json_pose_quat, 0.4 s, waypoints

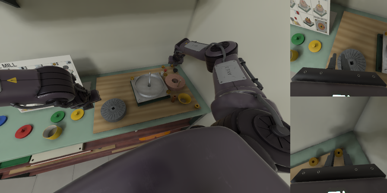R 682 -573 893, 43 -25 -87, -50 -87 0, 27. L 487 99 1015, 50 0 -86, 0 -100 0, 15. Base. Head -25 54. Camera 122 -33 1443, 52 -25 -82, -43 -90 0
{"right": {"position": [0.682, -0.573, 0.893], "rotation": [0.065, 0.934, -0.248, 0.249], "gripper": 0.027}, "left": {"position": [0.487, 0.099, 1.015], "rotation": [0.002, -0.965, 0.000, -0.261], "gripper": 0.015}, "base": [0.000, 0.000, 0.000], "head": [-0.441, 0.951]}

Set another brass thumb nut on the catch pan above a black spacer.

{"right": {"position": [0.671, -0.553, 0.949], "rotation": [0.068, 0.931, -0.259, 0.248], "gripper": 0.000}, "left": {"rotation": [0.001, -0.965, -0.001, -0.261]}}
